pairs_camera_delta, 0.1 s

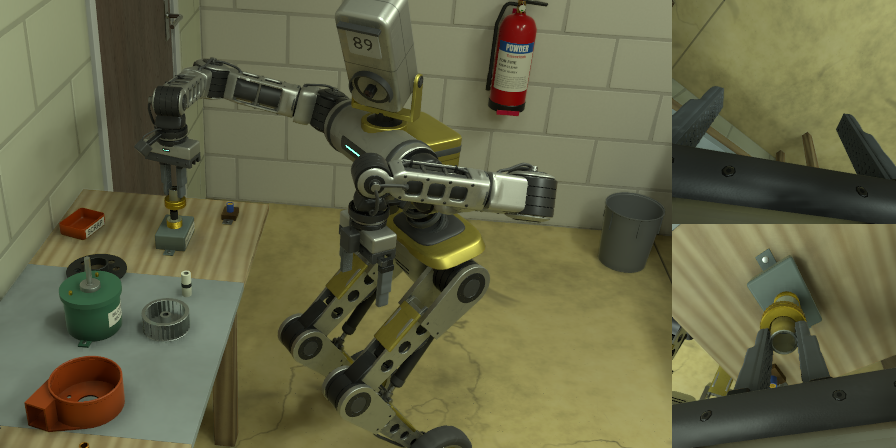R -355 -75 1894, -4 86 50, -93 -22 29, 23. L 49 101 1515, -5 86 50, 50 45 -74, 110. Base. Camera 1028, 5 -86 -50

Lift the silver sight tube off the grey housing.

R: position x=+33 y=-7 z=-7 rotation rx=-0.5 ry=+10.6 rz=+6.1 grip=-23 | L: position x=+0 y=+0 z=+0 | base forward=+0 left=+0 turn_left=+0.0
